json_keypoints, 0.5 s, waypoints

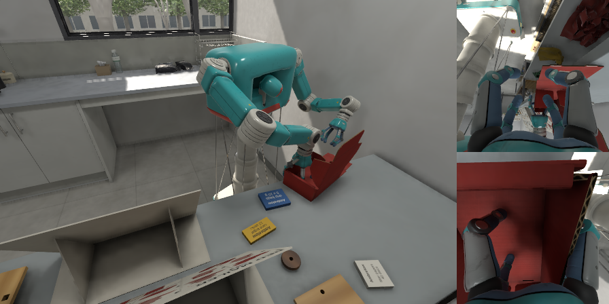R 379 -73 14, 0 1 -100, -66 75 1, 104, tips 0 -59 123, 58 0 123, 0 58 123, -59 0 123. L 363 233 58, -3 -55 -83, 73 56 -39, 56, tips 0 34 123, 35 0 123, 0 -35 123, -34 0 123. Base. Camera 687 -786 630, -61 56 -57, 68 74 0
{"right": {"points": [380.0, -74.5, 134.2, 420.0, -119.8, 13.4, 338.7, -26.3, 14.9], "thumb": [0.0, -58.9, 122.7], "index": [58.5, 0.0, 123.4], "middle": [0.0, 58.5, 123.4], "ring": [-58.7, 0.0, 123.0]}, "left": {"points": [366.5, 299.2, 158.1, 390.7, 254.0, 43.2, 335.2, 211.8, 73.1], "thumb": [0.0, 34.4, 123.1], "index": [34.7, 0.0, 123.4], "middle": [0.0, -34.8, 123.0], "ring": [-34.3, 0.0, 123.2]}, "base": [0.0, 0.0, 0.000]}

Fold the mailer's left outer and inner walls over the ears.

{"right": {"points": [392.5, -75.7, 124.0, 412.7, -111.9, 1.1, 348.3, -37.9, 8.1], "thumb": [0.0, -49.3, 123.7], "index": [46.5, 0.0, 124.0], "middle": [0.0, 47.2, 124.1], "ring": [-46.0, 0.0, 123.7]}, "left": {"points": [369.9, 277.1, 101.9, 393.9, 232.1, -13.2, 338.3, 189.6, 17.0], "thumb": [0.0, 34.7, 123.6], "index": [35.2, 0.0, 123.3], "middle": [0.0, -35.1, 123.3], "ring": [-35.2, 0.0, 123.4]}, "base": [-0.3, 0.0, 0.000]}
